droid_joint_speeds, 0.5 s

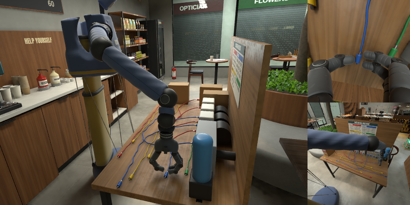R joints 65 74 -100 52 -58 10 79, 545 -1007 23, -3 -7 -100, 99 -10 -2, 19, tips 0 -21 158, 15 20 160, -15 20 160. Torso joints 916. Base. Camera 543 -1743 637, -5 94 -34, 100 4 -5

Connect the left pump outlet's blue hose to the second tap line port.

[-0.08, -0.04, 0.01, -0.06, 0.07, 0.03, 0.01, 0.88, 0.000, 0.000, 0.000, 0.000, 0.000, 0.000, 0.000, 0.000, 0.000, 0.000, 0.000, 0.000, 0.000]
